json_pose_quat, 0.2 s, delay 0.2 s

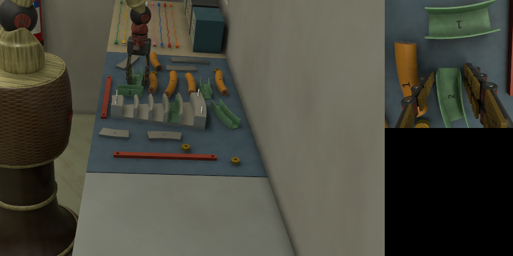R 420 255 31, 0 0 -100, -100 -4 0, 53. Base. Camera 641 -1599 935, 1 86 -51, 99 4 10
{"arm": {"position": [0.420, 0.255, 0.031], "rotation": [0.003, 0.721, -0.693, 0.000], "gripper": 0.053}, "base": [0.000, 0.000, 0.000]}

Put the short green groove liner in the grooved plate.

{"arm": {"rotation": [0.002, 0.720, -0.694, 0.000], "gripper": 0.028}}
